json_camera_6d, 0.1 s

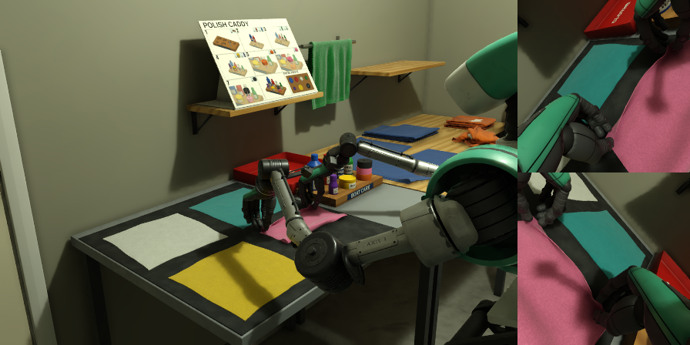R 161 98 1446, 3 95 31, -91 -11 40, 8, tips 15 36 124, 21 58 125, 4 58 125, -12 59 121, -28 58 109. L 18 143 1317, 2 95 32, 35 29 -89, 7, tips 15 -36 124, 21 -58 125, 4 -58 126, -12 -59 122, -28 -60 109. Base. Camera 1365, -3 -95 -30
{"right": {"position": [0.161, 0.098, 1.446], "rotation": [-0.418, 0.294, -0.860, -0.908, -0.109, 0.404], "gripper": 0.008, "thumb": [0.015, 0.036, 0.124], "index": [0.021, 0.058, 0.125], "middle": [0.004, 0.058, 0.125], "ring": [-0.012, 0.059, 0.121], "little": [-0.028, 0.058, 0.109]}, "left": {"position": [0.018, 0.143, 1.317], "rotation": [0.937, -0.132, 0.325, 0.350, 0.294, -0.890], "gripper": 0.007, "thumb": [0.015, -0.036, 0.124], "index": [0.021, -0.058, 0.125], "middle": [0.004, -0.058, 0.126], "ring": [-0.012, -0.059, 0.122], "little": [-0.028, -0.060, 0.109]}, "base": [0.000, 0.000, 0.000]}

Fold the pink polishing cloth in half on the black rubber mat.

{"right": {"position": [0.160, 0.097, 1.446], "rotation": [-0.418, 0.294, -0.860, -0.908, -0.110, 0.404], "gripper": 0.016, "thumb": [0.015, 0.031, 0.125], "index": [0.021, 0.061, 0.125], "middle": [0.004, 0.062, 0.125], "ring": [-0.012, 0.062, 0.121], "little": [-0.028, 0.064, 0.109]}, "left": {"position": [0.017, 0.142, 1.318], "rotation": [0.937, -0.131, 0.324, 0.349, 0.295, -0.890], "gripper": 0.015, "thumb": [0.015, -0.032, 0.125], "index": [0.021, -0.062, 0.125], "middle": [0.004, -0.061, 0.125], "ring": [-0.012, -0.062, 0.122], "little": [-0.028, -0.064, 0.109]}, "base": [0.000, 0.000, 0.000]}
